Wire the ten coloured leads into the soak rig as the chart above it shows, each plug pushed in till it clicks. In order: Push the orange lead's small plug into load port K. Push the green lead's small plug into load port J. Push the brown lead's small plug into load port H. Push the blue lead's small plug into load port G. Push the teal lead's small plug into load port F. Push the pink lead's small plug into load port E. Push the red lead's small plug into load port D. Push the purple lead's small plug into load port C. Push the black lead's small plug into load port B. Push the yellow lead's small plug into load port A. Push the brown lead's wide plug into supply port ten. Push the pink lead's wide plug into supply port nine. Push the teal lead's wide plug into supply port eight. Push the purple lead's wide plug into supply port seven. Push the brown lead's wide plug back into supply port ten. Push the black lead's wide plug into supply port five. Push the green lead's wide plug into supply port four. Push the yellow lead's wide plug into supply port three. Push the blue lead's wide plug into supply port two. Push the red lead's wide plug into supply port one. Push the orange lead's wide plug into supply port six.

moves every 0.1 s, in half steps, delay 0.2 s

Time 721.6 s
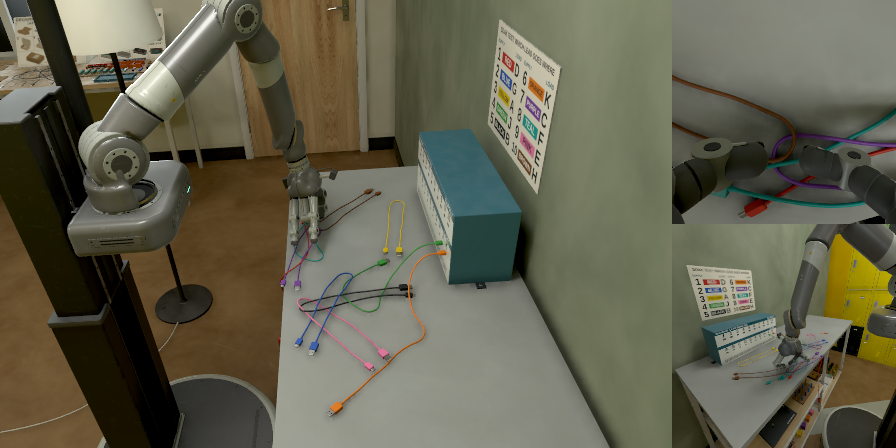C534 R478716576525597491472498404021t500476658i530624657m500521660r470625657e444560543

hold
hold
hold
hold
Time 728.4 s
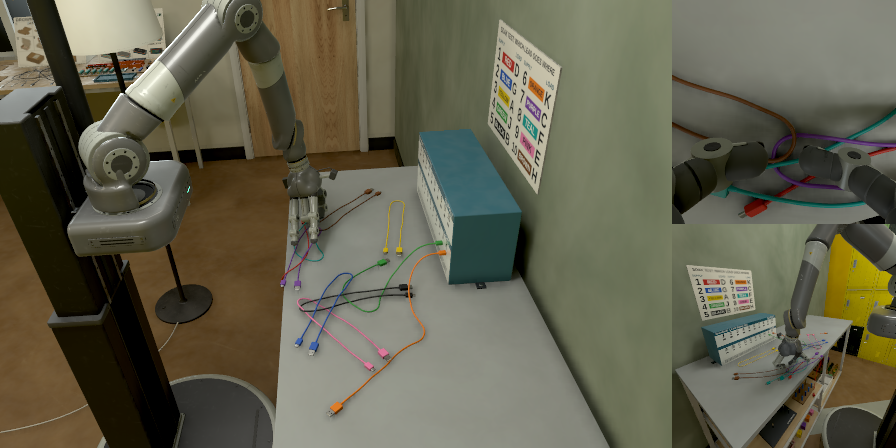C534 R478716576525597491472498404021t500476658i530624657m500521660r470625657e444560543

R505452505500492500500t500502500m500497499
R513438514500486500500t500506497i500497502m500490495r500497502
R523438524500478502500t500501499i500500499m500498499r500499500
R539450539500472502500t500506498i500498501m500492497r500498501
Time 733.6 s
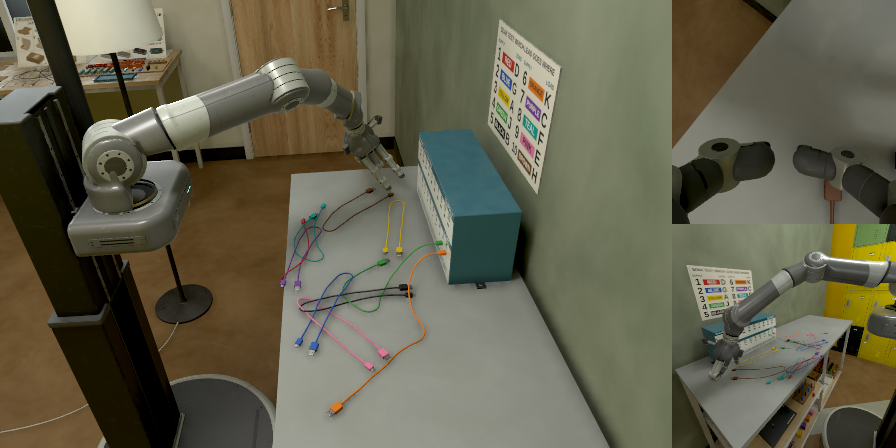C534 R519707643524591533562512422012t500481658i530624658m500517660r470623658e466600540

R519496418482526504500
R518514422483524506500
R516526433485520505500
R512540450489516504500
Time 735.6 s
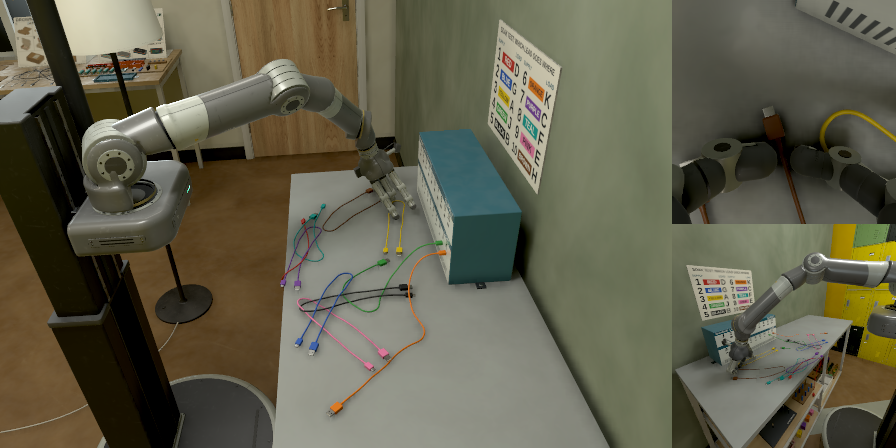C534 R531723617531595509539497408009t500483658i530624657m500515660r470623658e466602540

hold
Rr500502498
Rt500504500m500496500
Rt500505500m500495500r500501499
Rm500495500
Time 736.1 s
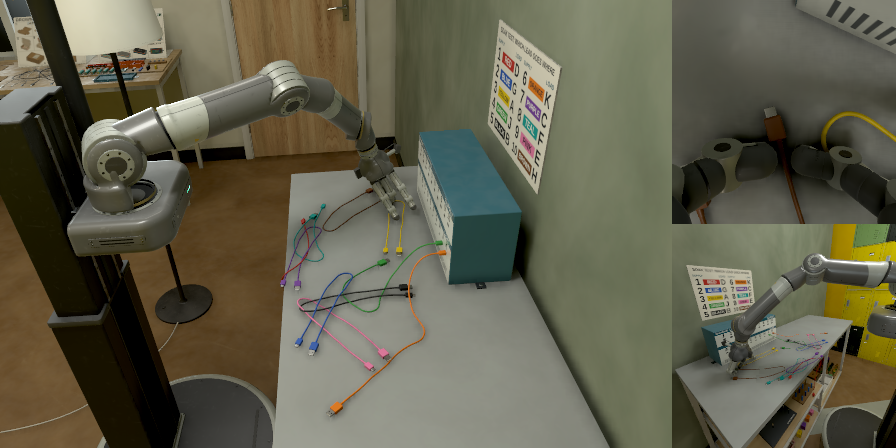C534 R531723617531595509538496408009t500483658i530625657m500515660r470624658e466603541

Rt500504501m500495500
R500502500t500504501m500495500
R500496500t500504500m500495500
R500490498t500504500m500494499
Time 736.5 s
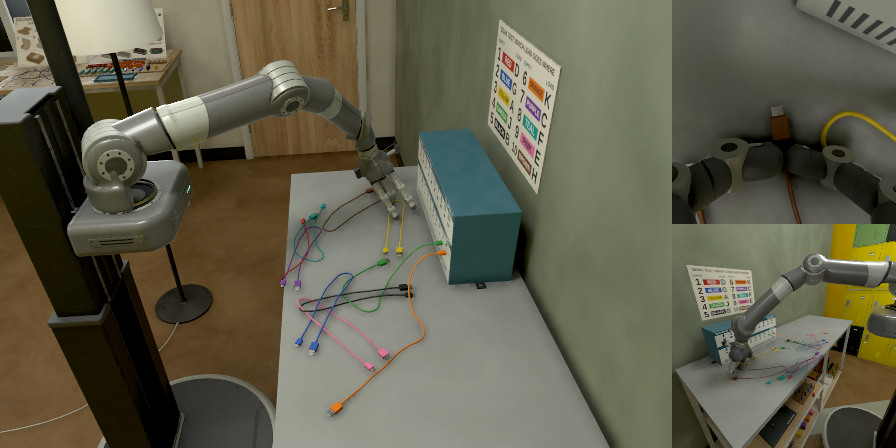C534 R531723617531595509538496408000t500488658i530625657m500510660r470624658e466603541

R500482498t500503498i500498501m500493496r500501499
R500476500t500509493i500495505m500484489r500498501
R500482500t500515489i500493506m500476482r500495504
Rt500516488i500492506m500474480r500493506
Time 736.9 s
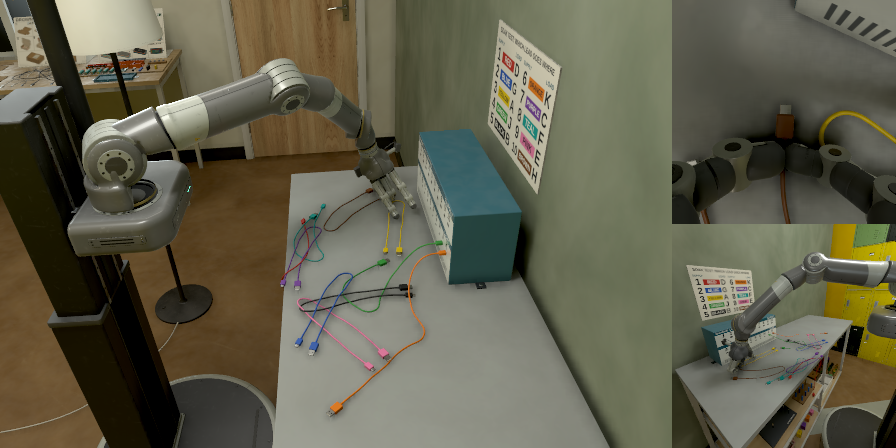C534 R531721617531595509539496408000t500489659i530624657m500509662r470622659e466601540

Rt500514491i500492506m500478485r500494505
Ri500492506r500495503
Ri500492505r500495503
R500492498i500492505m500477484
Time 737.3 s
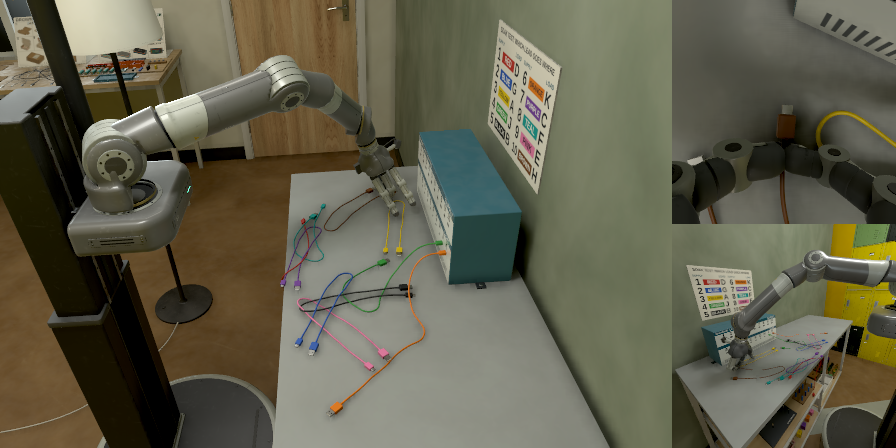C534 R531719617531595510539497408000t500489659i530615664m500508661r470613666e466599539

R499470496500500498500t500514490i500492505r500502499
R499448488501502496500i500492505m500476483
R498436472501504494500t500515490i500492505
R498438451500504490500t500516489i500494503m500475481
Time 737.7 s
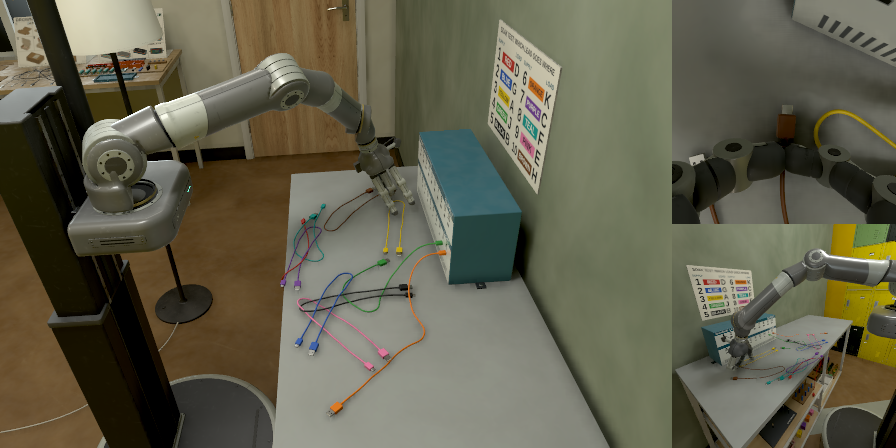C534 R531716616532594510539496408000t500490659i530606671m500508661r470603673e466597539

R497446429499504488500r500501499
R495458411497506488500
R495470401497508486500i500498501
R495478399497510484500i500497501
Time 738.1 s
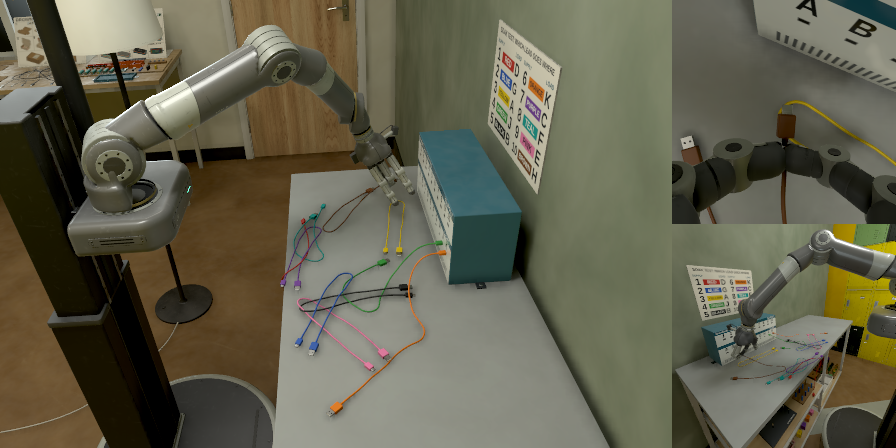C534 R531703606539592509536494407000t500490659i530598675m500508661r470607671e463580532

R493486401497514484500t500515489m500475482
R495490399497516484500t500513491i500499500m500478485r500505497
R495494399496518482500t500511493i500503498m500481488r500506496
R495494399496520482500t500509494i500506497m500485490r500508495
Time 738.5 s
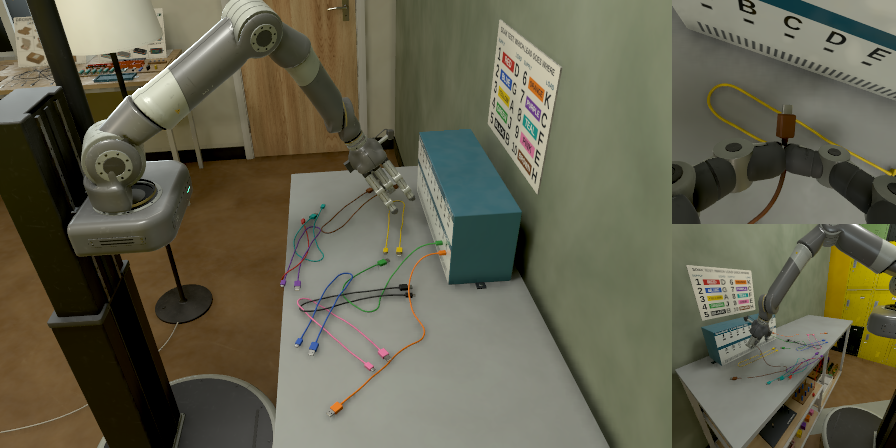C534 R530697584550586504527489404000t500490659i530595676m500508661r470603673e455564529

R495492399495520485500t500507496i500509496m500488493r500507495
R497490398493522485500t500504497i500511495m500492495r500508494
R499490400493524487500i500511494r500509493e498490482
R512496412493522487500i500509494r500509493
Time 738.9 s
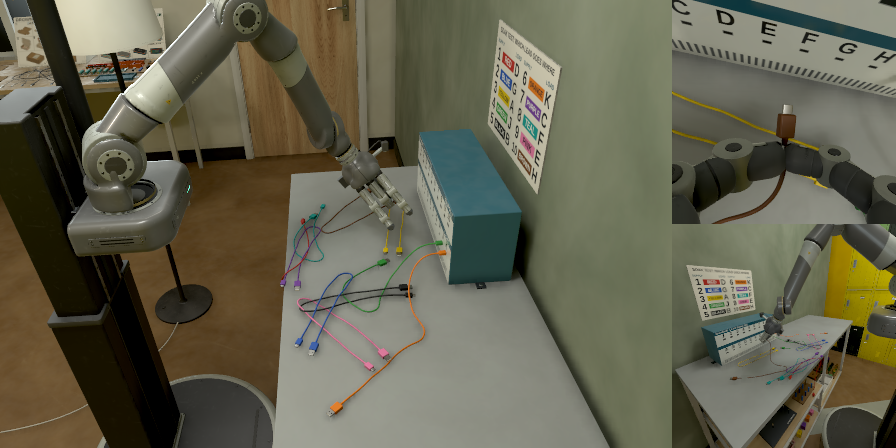C534 R529695561561579495512484402000t500490659i530600674m500508662r470608670e449556529

R536516437494520489500t500505497i500506495m500491495
R554534466496516493500m500491494
R557540490497510495500i500501499m500490494
R549538500497506497500t500506496i500500501m500489493
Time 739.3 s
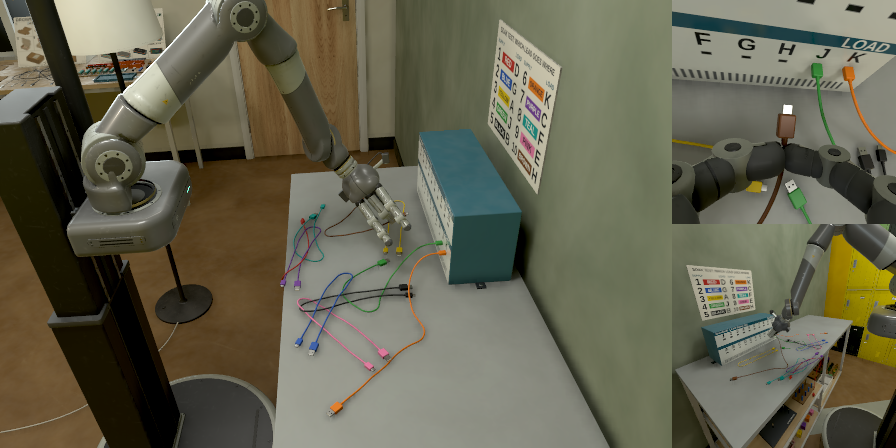C534 R532695542566573481494480402000t500489659i530612667m500508662r470613667e451557526

R537532502t500507496i500499501m500488493r500504497
R527524502500502498500i500498502m500488492
R513512501t500508495i500498502m500487492r500503498
Ri500497502m500486491
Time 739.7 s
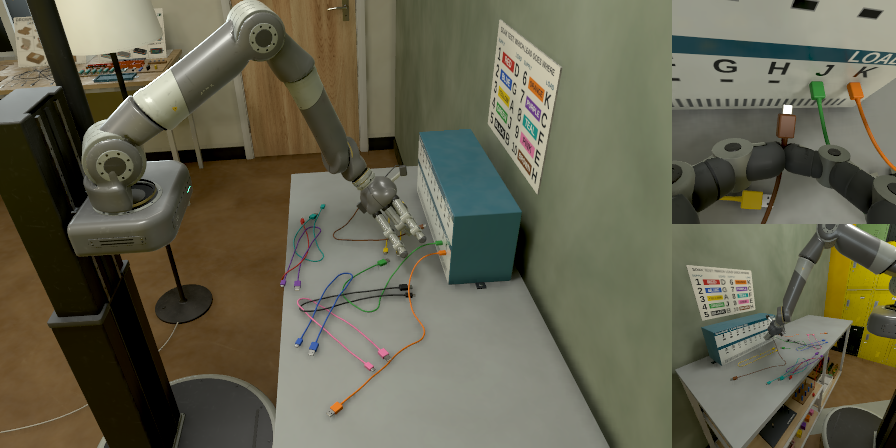C534 R543703540566571476489479403000t500489659i530613666m500508662r470614666e458568529

R500498500t500509495i500499501r500499501
Rt500509494i500500499m500485490r500498501
Ri500499500m500484490r500498502
Rt500510493m500483489
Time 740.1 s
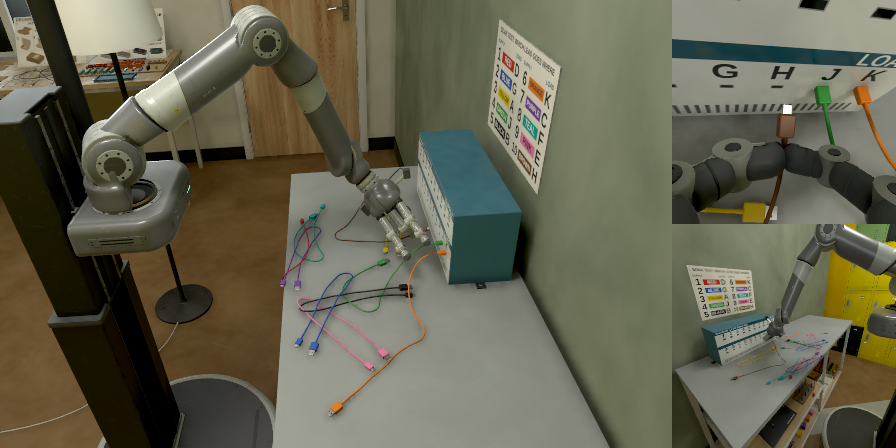C534 R545705540567570476488479403000t500489659i530610669m500508662r470617664e459570530

Ri500495503r500501499
Rt500511493i500495503m500482488
Ri500495503r500498501
Rt500512492m500481487r500496503
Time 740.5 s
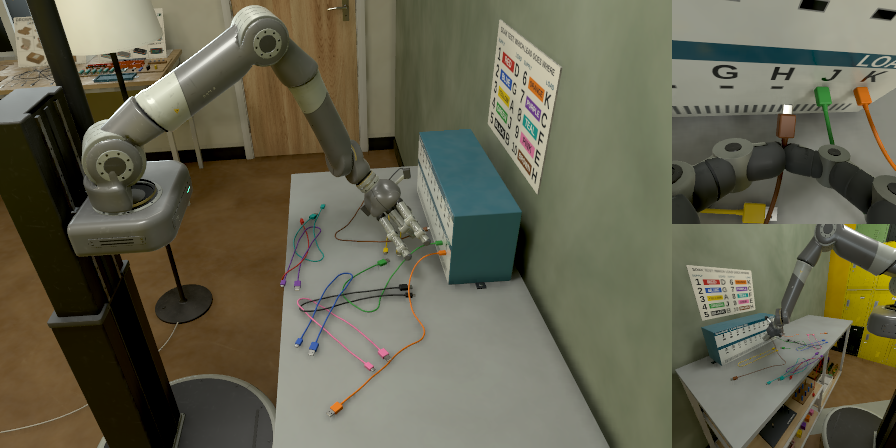C534 R545705540567570476488479403000t500489659i530609669m500508662r470613666e459570530

Ri500497501m500480486r500495503
Ri500498501m500479486r500495503
Rt500513491i500498501m500479485r500497501
Ri500498501m500478485r500496502
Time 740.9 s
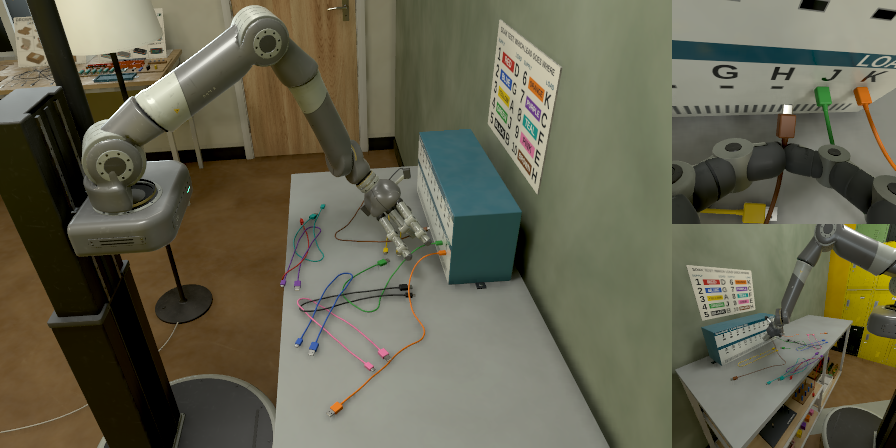C534 R545705540567570476488479403000t500490659i530603672m500508662r470610669e459570530

Rt500514491m500477484r500495503
Rt500512492i500498501m500480486r500494503
Rt500510493i500501500m500483489r500497502
Rt500508495i500503499m500487492r500501499
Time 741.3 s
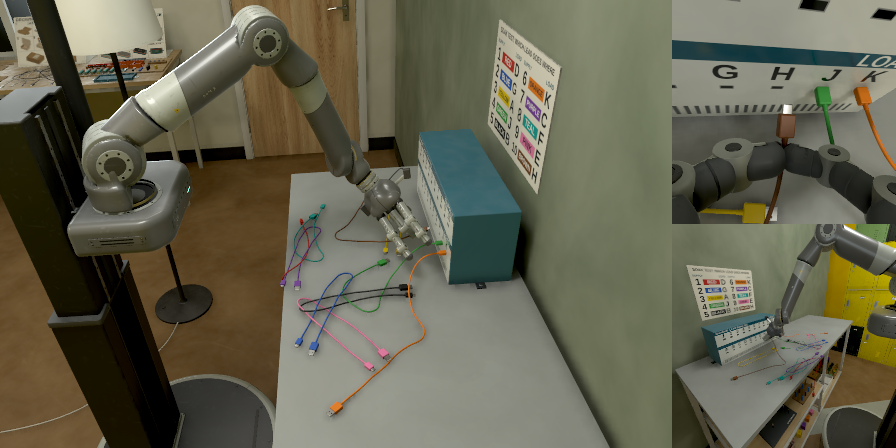C534 R545705540567570476488479403000t500490659i530601673m500508662r470604672e459570530

Rt500505496i500506497m500491494r500506497
Rt500504497i500508495m500493495r500509495
Ri500509494m500492495r500509494
Rt500505497m500491495
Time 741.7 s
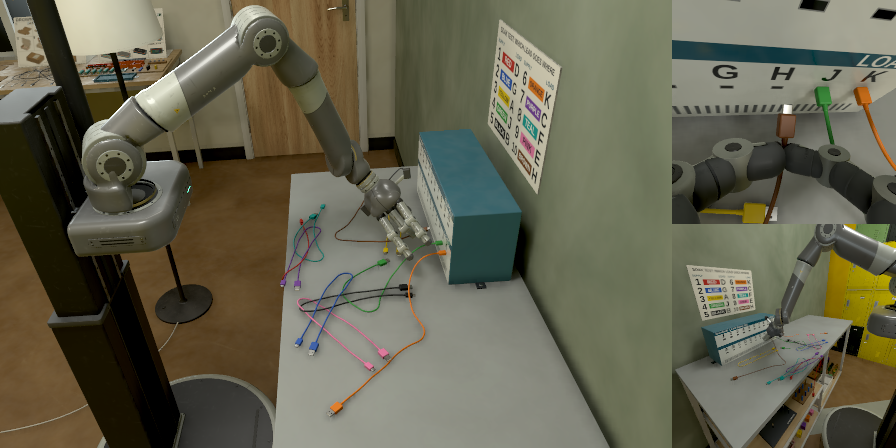C534 R545705540567570476488479403000t500489659i530604672m500508662r470603672e459570530

Ri500502499m500490494r500501499
Rt500506497i500497502m500489494r500497502
Rt500507496i500493504m500489493r500494504
Ri500492505m500488493r500492505
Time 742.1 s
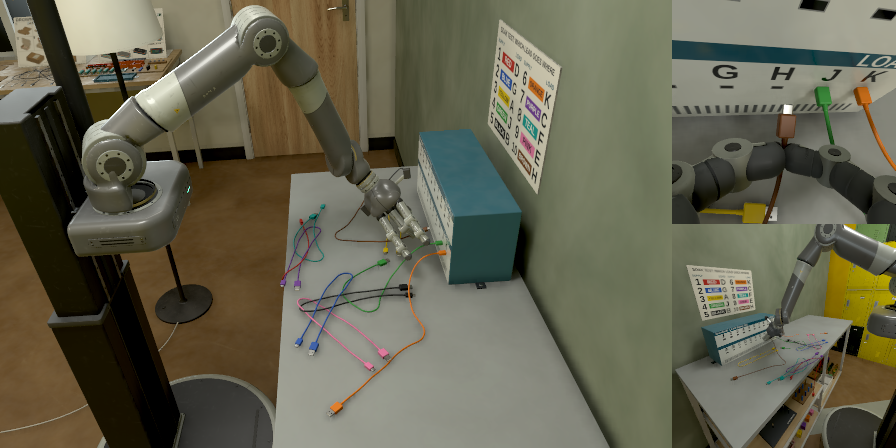C534 R545705540567570476488479403000t500489659i530612667m500508662r470612667e459570530

Ri500492504m500487492r500492504
Rt500508495i500493504r500493504
Ri500494503m500486491r500494503
Rt500507496i500495503m500488493r500495503
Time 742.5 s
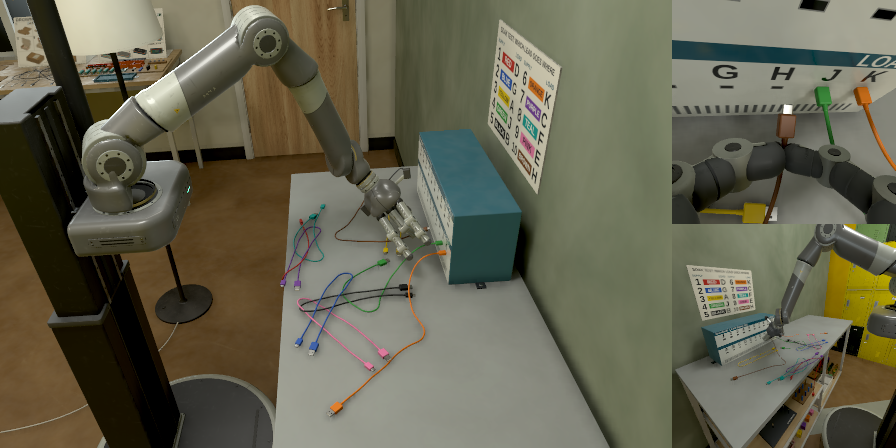C534 R545705540567570476488479403000t500489659i530604672m500508662r470603672e459570530

R506504499498500498500t500506496i500496502m500489493r500496502
R512508497495500497500i500497502m500490494r500497501
R514512499t500505497i500498501m500491495r500498501
R514510499497502497500
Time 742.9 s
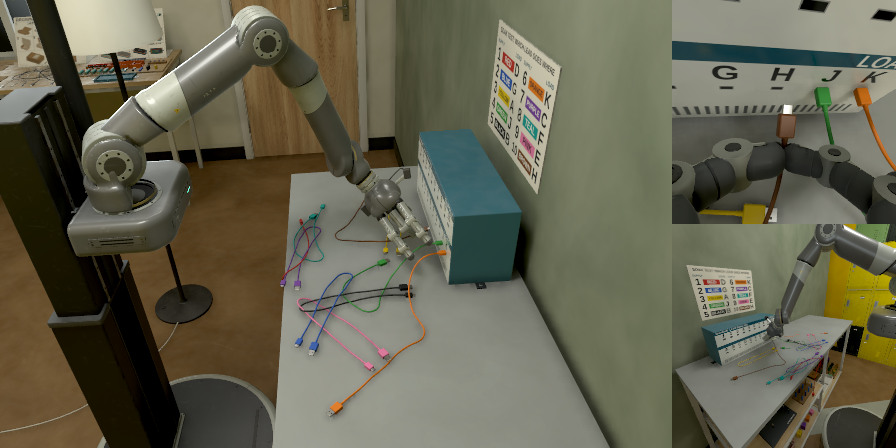C534 R546705540567570476488478403000t500489659i530597675m500508662r470597675e459571530

R512508497497502497500m500492495
R510508500497500497500t500504497i500501499r500501500
R508504500i500502499r500502499
R506504499i500503498r500502499
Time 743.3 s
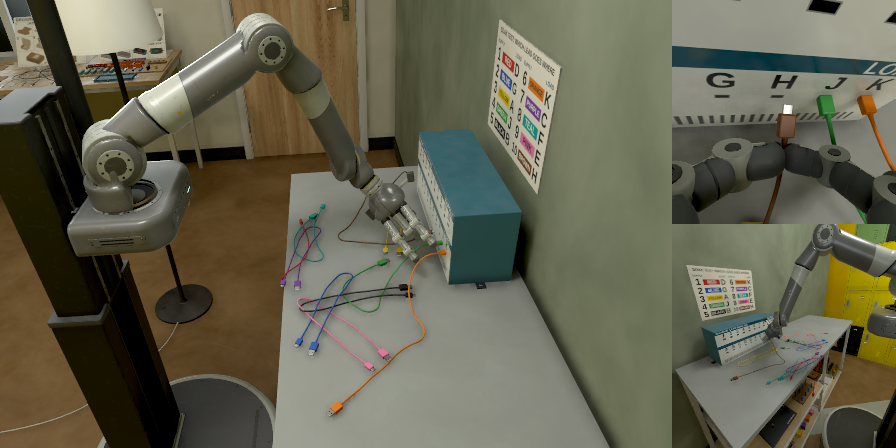C534 R549708540568568473486476404000t500489659i530595676m500508662r470595676e461575532

Ri500504498m500493496r500503498
hold
Rt500504498i500503499r500503499
Rr500502499
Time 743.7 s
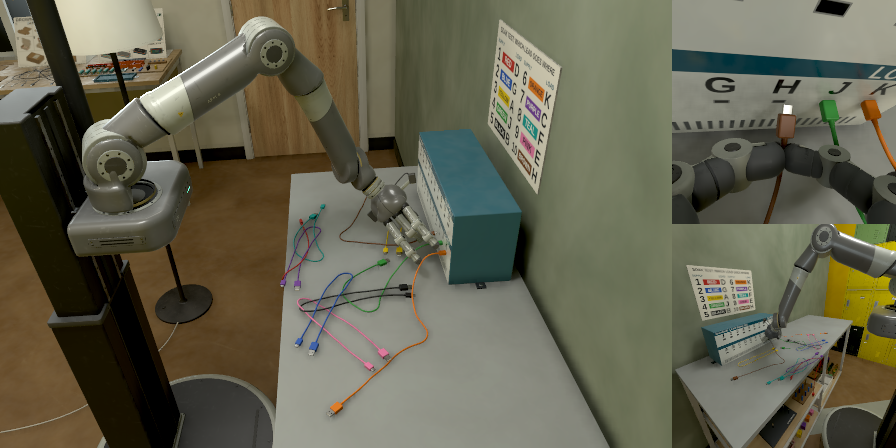C534 R550709540569567473486475404000t500489659i530598675m500508662r470598675e461576532

Ri500502499r500502499
hold
hold
hold
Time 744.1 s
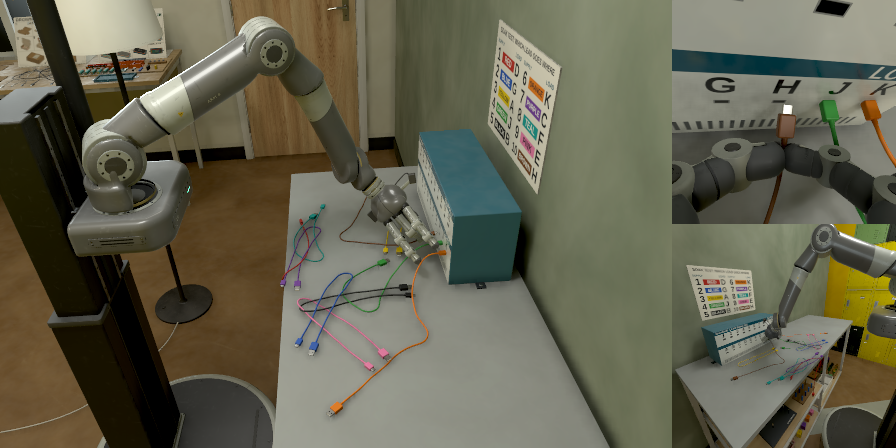C534 R550709540569567473486475404000t500489659i530601673m500508662r470601673e461576532

R503502503490504500500
R508506507482506500500r500501499
R508508509487504499500
R505508505496502499500
R504506501
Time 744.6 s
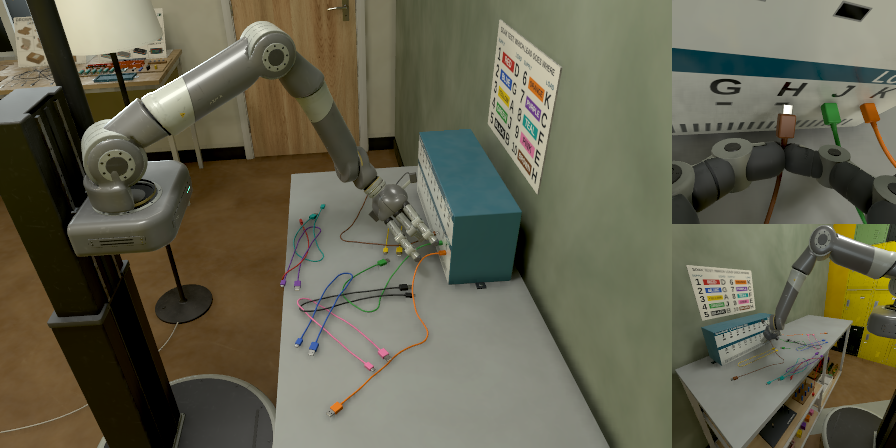C534 R551709541568564466484468407000t500489659i530602673m500508662r470602673e461579536

R503506503
R503504503i500501500
R504500501
R504496499
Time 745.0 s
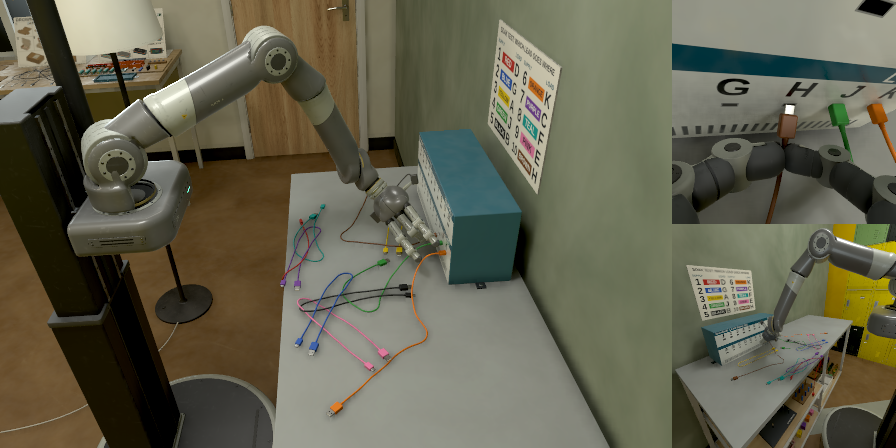C534 R552711541568564465483467407000t500489659i530602673m500508662r470602672e462582537

R506496501t500505497i500497501m500491495r500497502
R506494501m500491494r500495503
R508494498502498498500t500506496i500496502m500490494r500494503
R507492496508492488500t500507496i500495502m500489493
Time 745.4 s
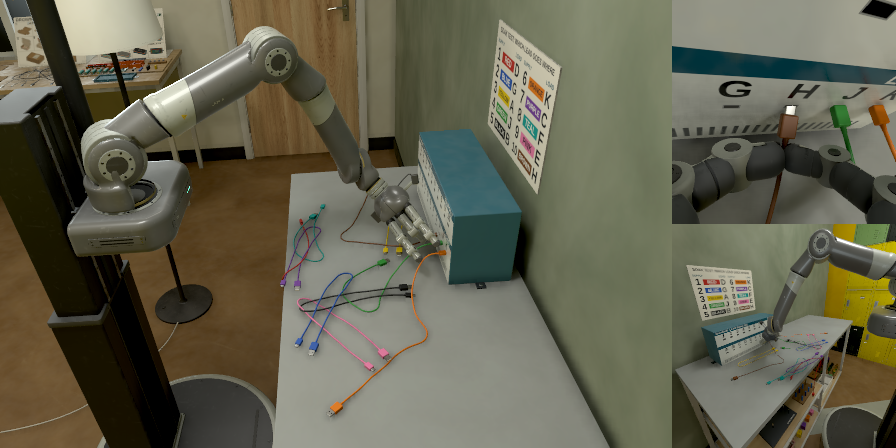C534 R552711541568564465483467407000t500489659i530601673m500508662r470601673e462582537

R507490492511486477500m500488493r500496502
R507488492514484472500
R507488492518482471500t500507496e514502472
R510486492518482471500i500499501e521508463
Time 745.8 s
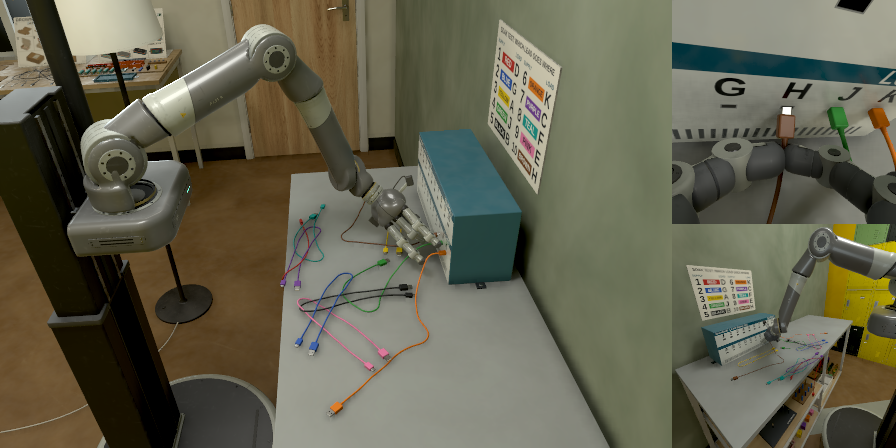C534 R552710541577558473486475404000t500489658i530596676m500508661r470597675e461581537

R511488494518480471500
R511488496518480471500
R513486495516482472500
R513490495510488481500
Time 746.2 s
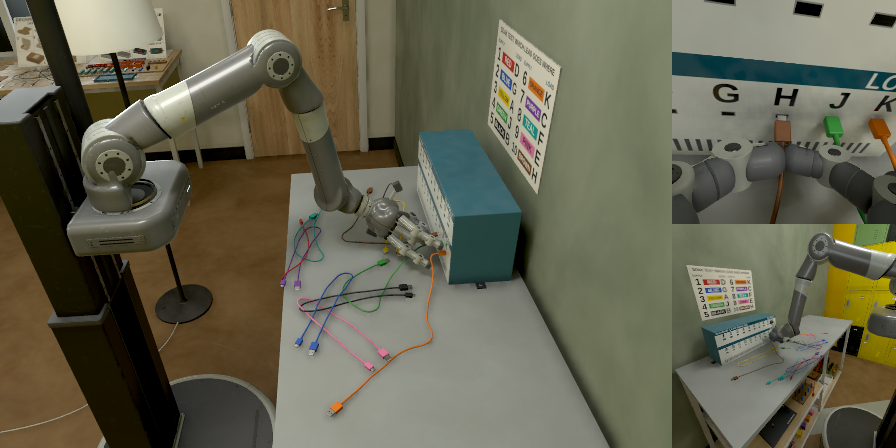C534 R552708540590544491495490401000t500489658i530595676m500508661r470596676e465583531

hold
hold
hold
hold
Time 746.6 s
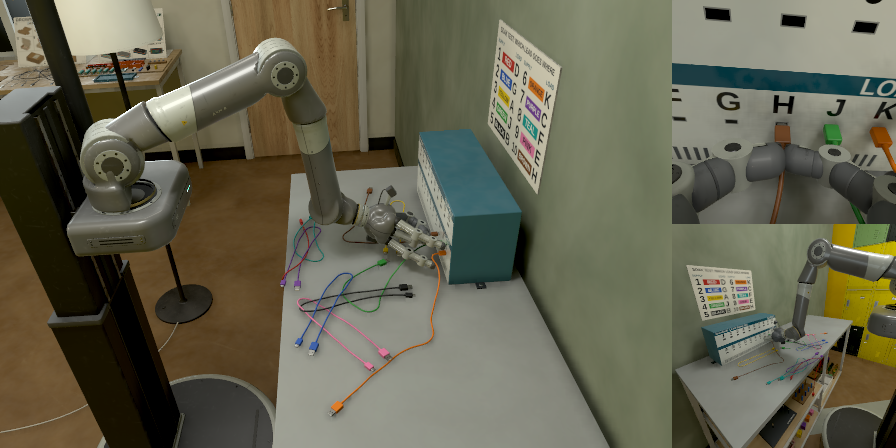C534 R552706540594535500501496400000t500489658i530594677m500508661r470596676e468586527

hold
hold
hold
R518496498t500506497m500490494
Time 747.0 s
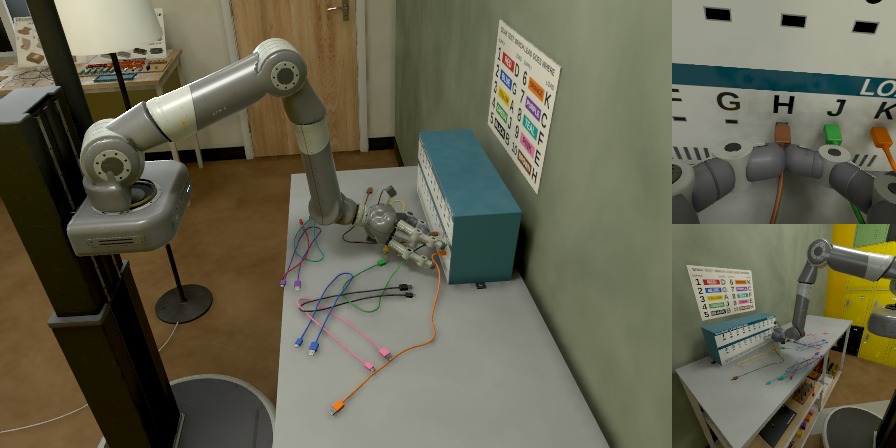C534 R552706540594535500501496400000t500489658i530594677m500508661r470596676e468586527

R520496500t500505497m500491495
R522496499t500504498m500492496
R522496497i500502499m500492497r500501500
R524496497t500504499i500504498m500493497r500503499
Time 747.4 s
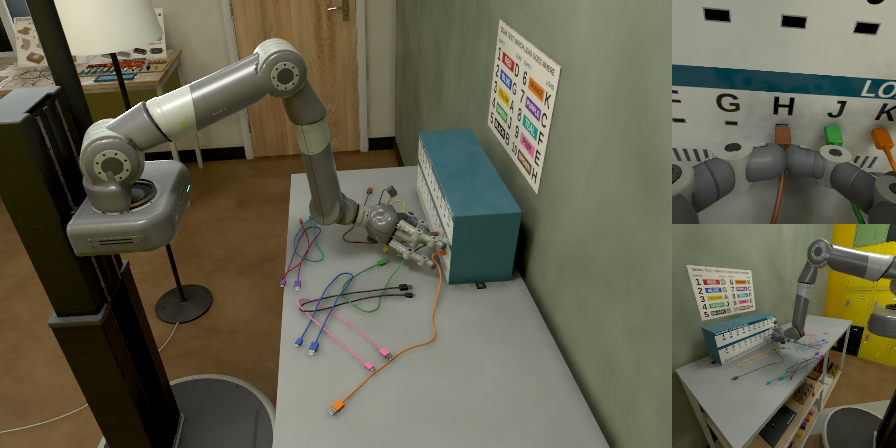C534 R553706540594535500501496400000t500490657i530594677m500509660r470596676e468587527

R522496497i500507497r500504498
R524496497t500503499i500507496m500493498r500505497
R526496496i500507496r500505497
Ri500506497m500494498r500505497
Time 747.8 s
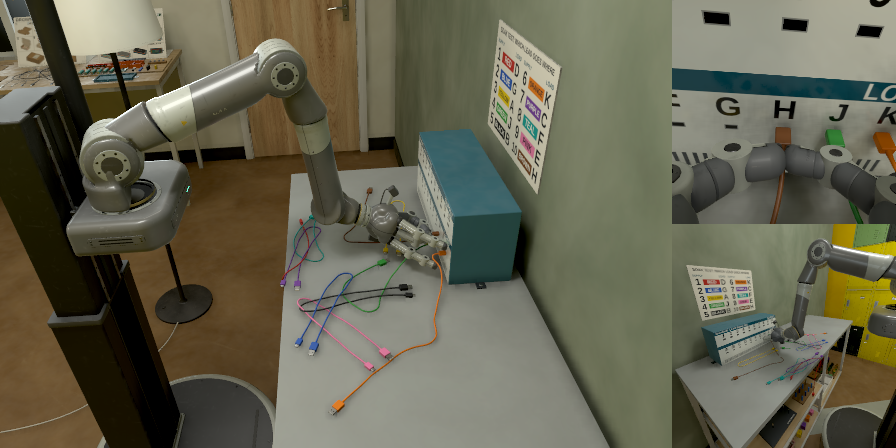C534 R554706540594535500501496400000t500489657i530600674m500509660r470600674e468587527

R523496495i500505497r500505497
Ri500503498
Rt500503500i500502498m500494499r500504498
Ri500502499
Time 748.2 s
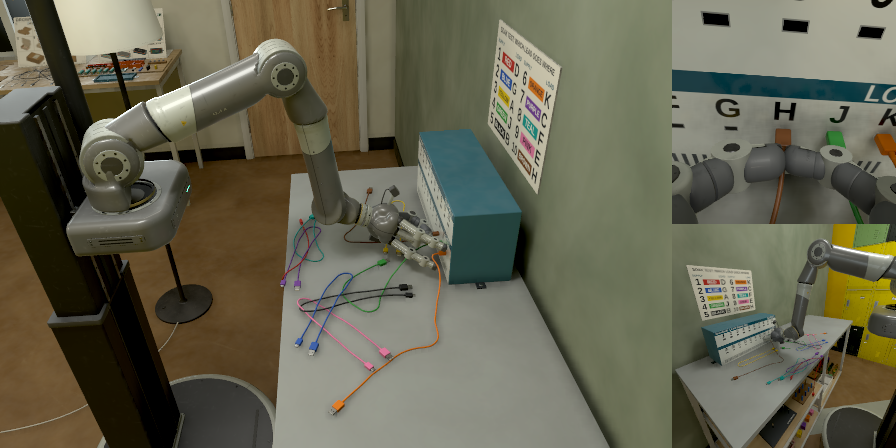C534 R554706540594535500501496400000t500489656i530606670m500509659r470606671e468587527

Ri500502499r500502499
Rr500501499
hold
R518496496i500501499
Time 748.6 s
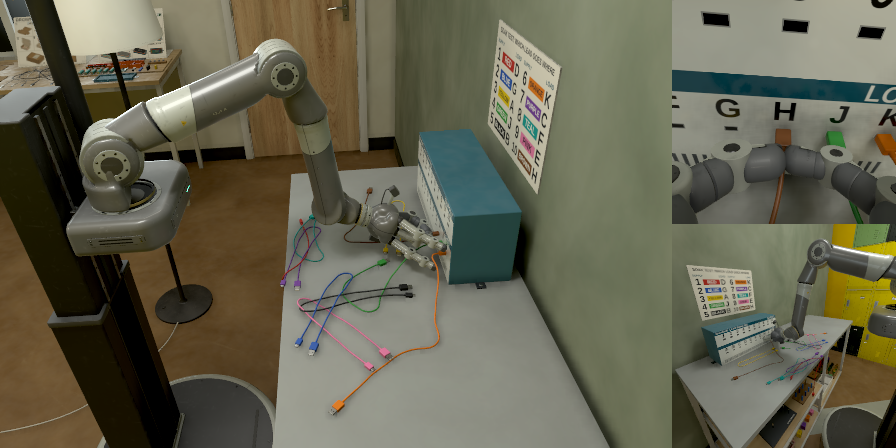C534 R554706540594535500501496400000t500489656i530609669m500509660r470609669e468587527

R511496496t500503501r500501499
R507498496t500501501i500503498m500496499r500504498
R503498497t500496501i500509494m500502499r500510493
R502500498t500493501i500512491m500507499r500513490
R499500496t500492501i500512491m500508500r500512490
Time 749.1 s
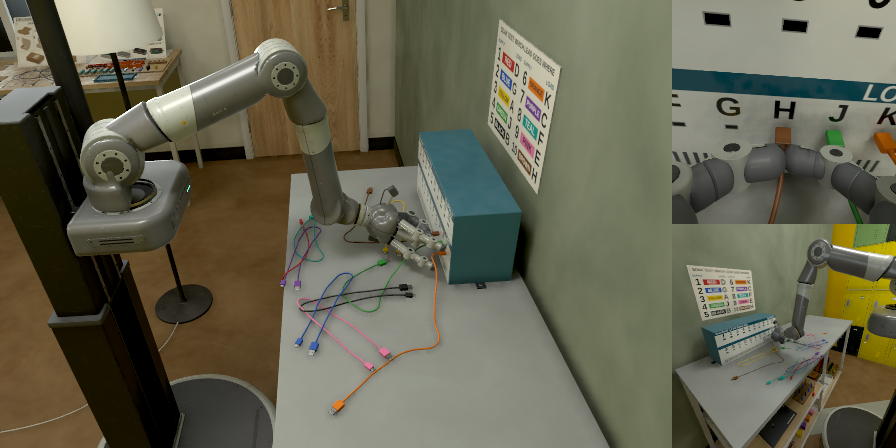C534 R553706540594535500502496400000t500489657i530610668m500509660r470610668e468586527

R481500496500500508500t500494501r500510491
R464498495500502520500m500505501r500508493
R458494497500502529500t500499500m500504501r500503498
R459492499499502535500m500501500r500499501
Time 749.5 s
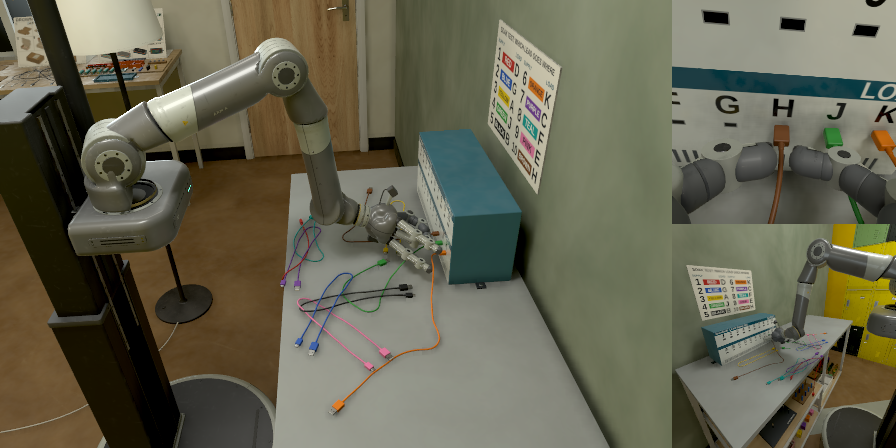C534 R552706539593537500502496400009t500482658i530624658m500515659r470624658e467585526

R465488499500502539500r500497503
R471482500500502539500m500499500
R473460498500504537500
R471436498499508535500
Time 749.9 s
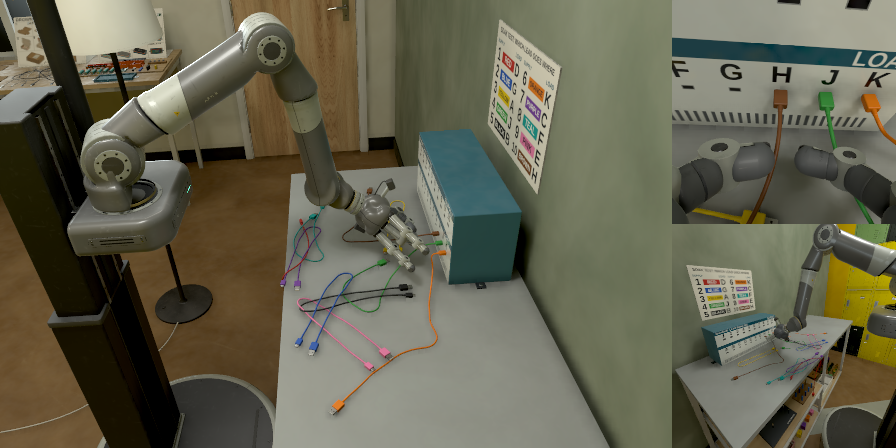C534 R543705539582558499501497400013t500481658i530625657m500518660r470624658e461571524

R463432490501518522500
R456446475501530506500e432450547
R451472462499534494500e452476545
R451494455496536489500
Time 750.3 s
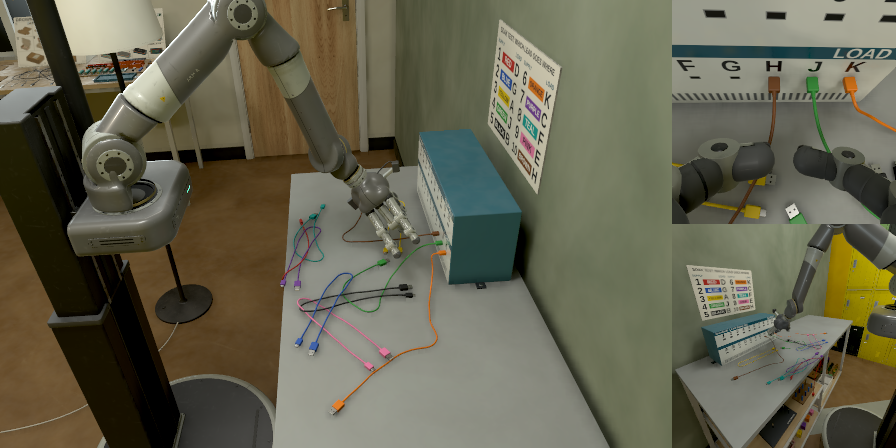C534 R536694537566574494494497400012t500481658i530625657m500517660r470625657e448554527

R453506451495536487500
R451512453495536485500
R453512451493536487500
R453512451492538490500
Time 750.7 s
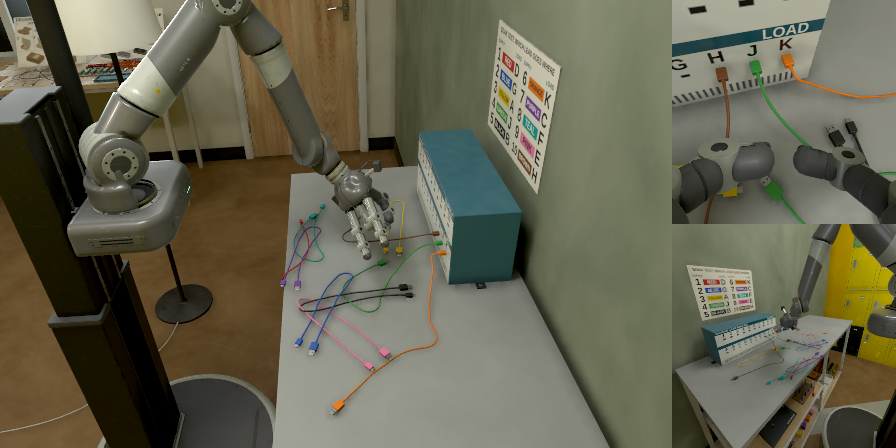C534 R525691528567570476469497405012t500481658i530625657m500517660r470625657e441552535

R453512451494538493500
R453512451495538495500
R453510451498538498500
R455510452500538500500
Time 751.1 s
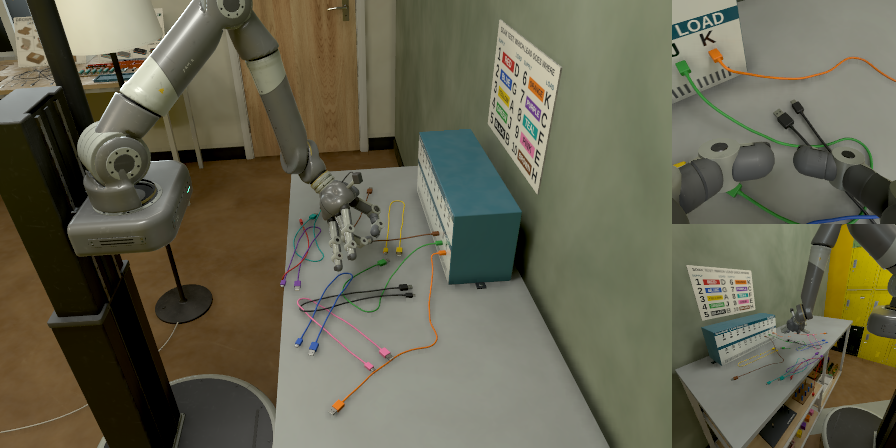C534 R514693517563564456444498417012t500481658i530625657m500517660r470625657e440555543

R457508452500538502500
R457508452503540505500
R459508452508538507500
R459508454510536506500
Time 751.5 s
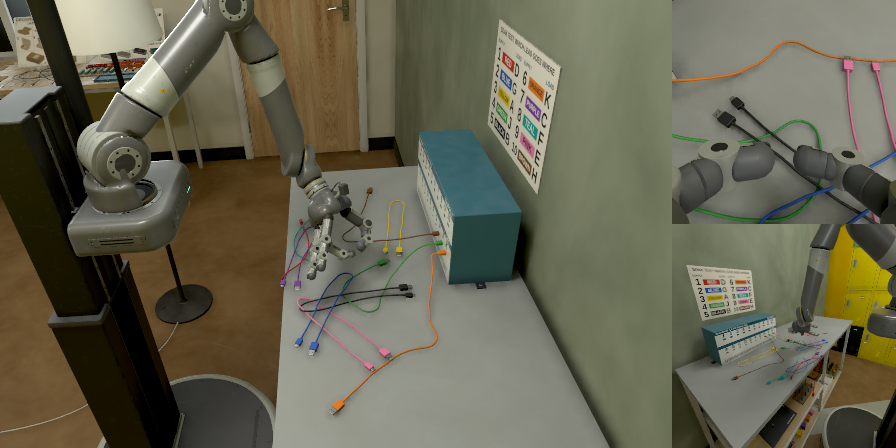C534 R504695506548564440423498436012t500481658i530625657m500517660r470625657e441557544

R459508454510536506500
R459508454511536506500
R461508453516534507500
R461508453520532506500
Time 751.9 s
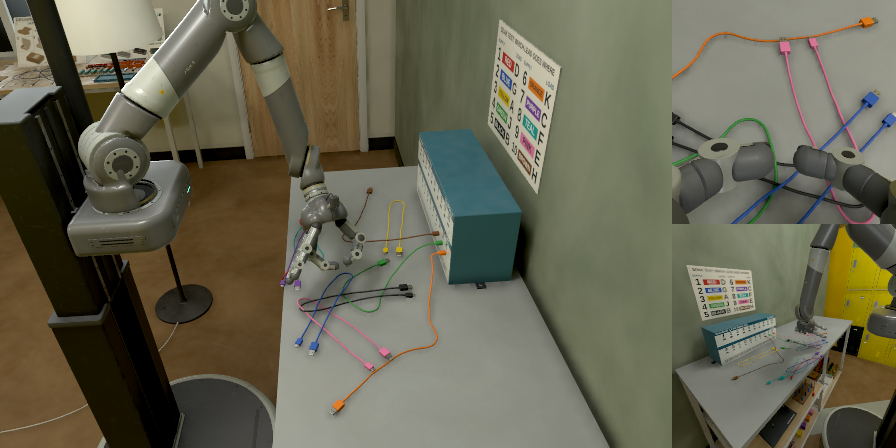C534 R494697495528569434408498460012t500481658i530625657m500517660r470625657e443556538

R462510455522532506500
R464512457524530505500
R466512458525528503500
R466514458525528501500
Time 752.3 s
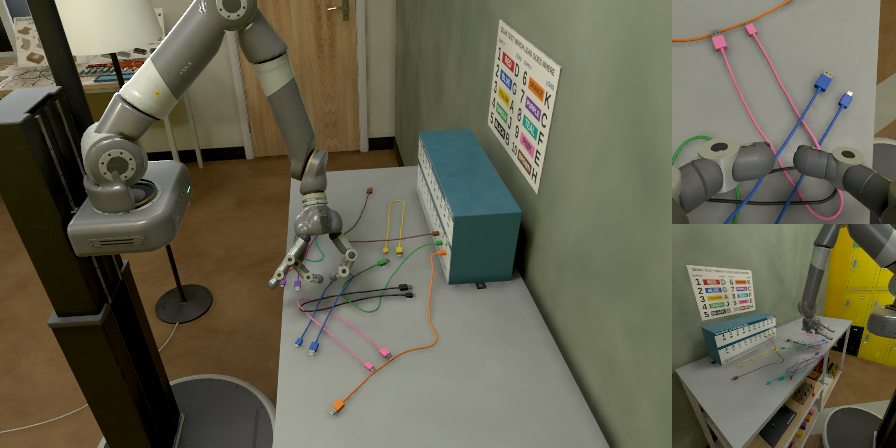C534 R485700485509579439401498484012t500481658i530625657m500517660r470625657e446552526

R467520460527526500500
R467526462527526500500
R470536464526526498500
R477546470524524497500
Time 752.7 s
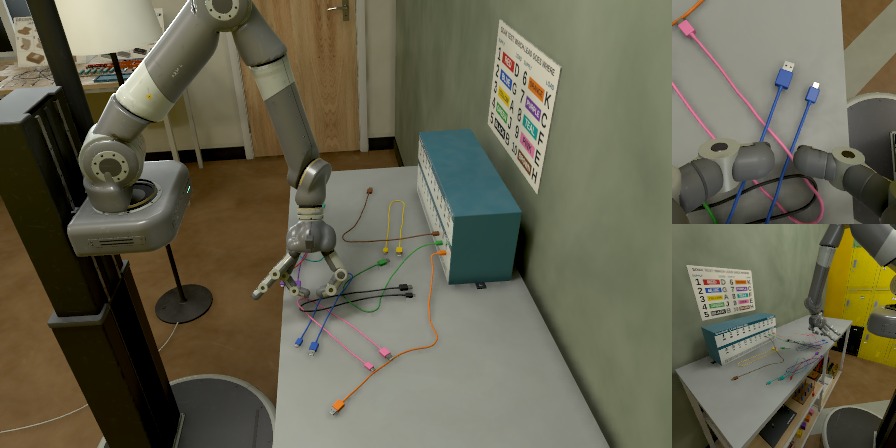C534 R477704477497589455400499505012t500481658i530625657m500517660r470625657e447548510

R486548481520518496500
R492544490514512497500
R495526495508506498500
hold
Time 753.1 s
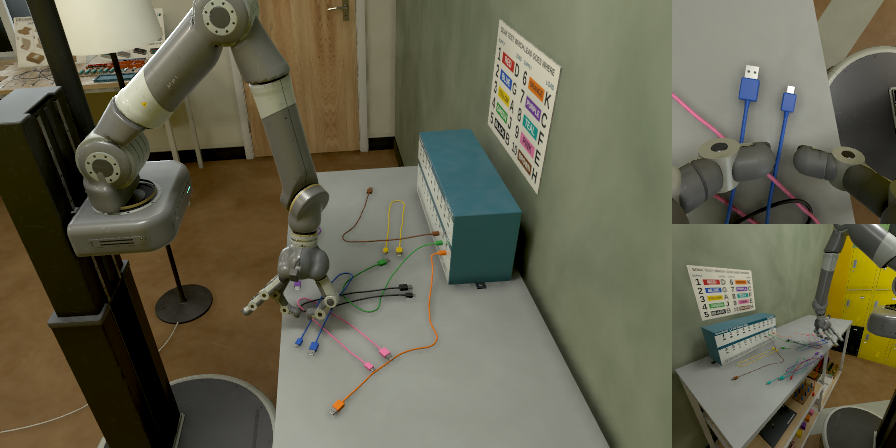C534 R472713471492596472402498522012t500481658i530625657m500517660r470625657e451552496

R500500500
hold
Rt500502500m500498500
R498510490500510500500i500499500m500497499r500499501
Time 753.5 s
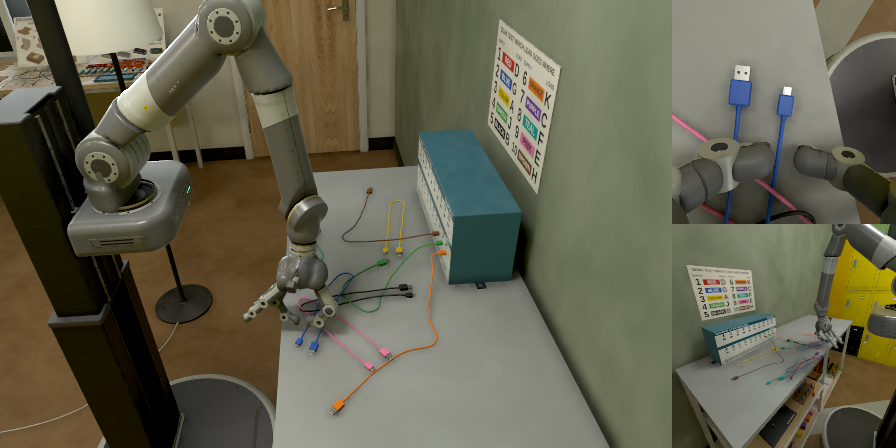C534 R471717470492597476403498525012t500481658i530625657m500517660r470625657e453554493

R493522479500518500500t500501500i500499500m500499500r500499500
R493526479500514500500t500502499i500499501m500496498
R495522487500506500500t500501500i500501499m500499500r500501499
R497516495t500502499i500499501m500497499r500503497
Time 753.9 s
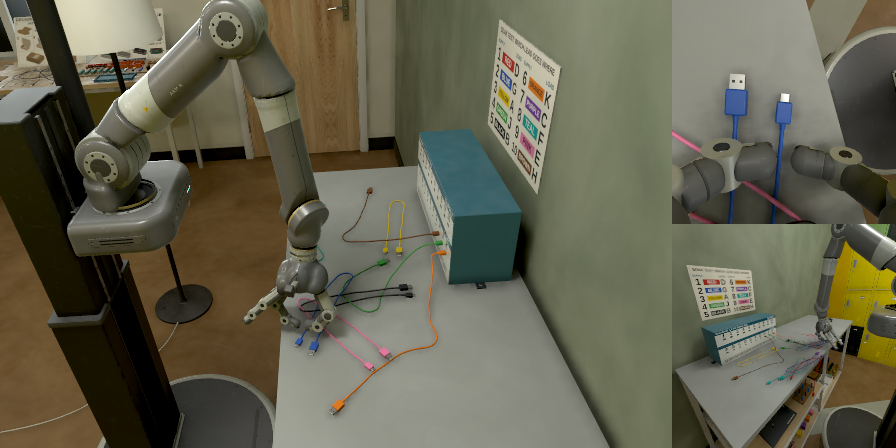C534 R471719468490597476405498531009t500482658i530623658m500515659r470624658e455556491

R500512498t500501500i500501499m500501501
R500508500i500501499r500505496
Rt500500501r500503497
R498502500m500501501r500504496
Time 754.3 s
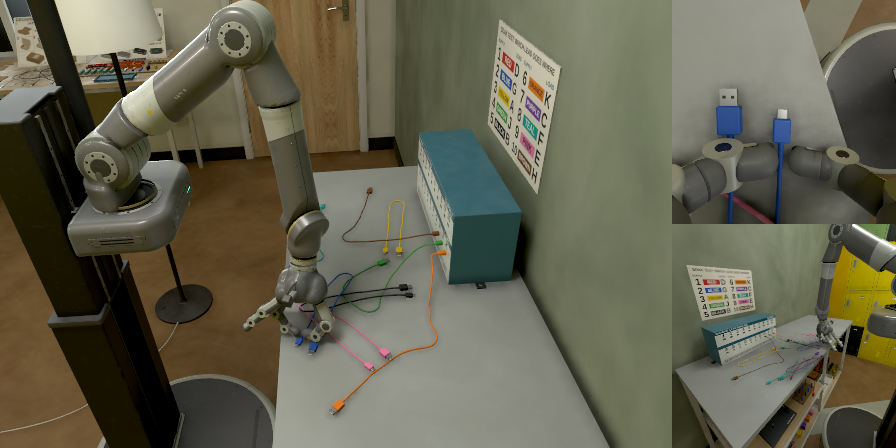C534 R470723466490597476406498534006t500484657i530624658m500513659r470620661e458560491

Rt500501502m500499501
Rt500504501m500496501
hold
Rt500504500m500495500
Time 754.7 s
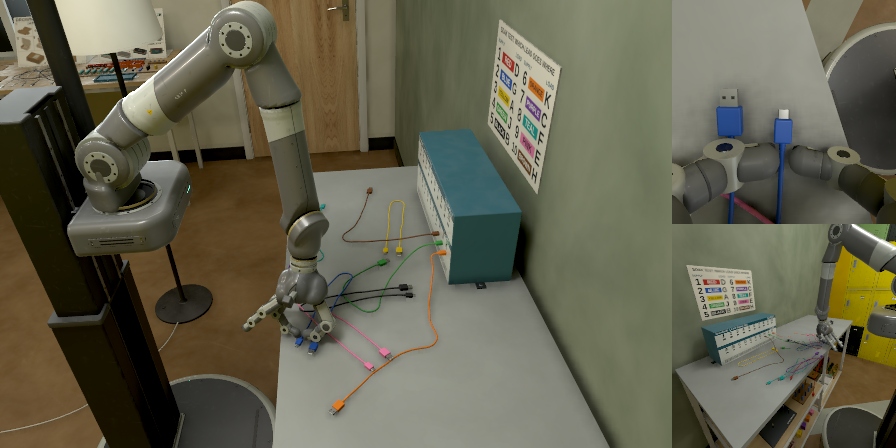C534 R470723466490597476406498534006t500484657i530624657m500513660r470624657e458560491

Rt500503500m500495500
Rt500503501
Rt500502499i500498502m500494497r500498502
Rt500509495i500495504m500485491r500494505
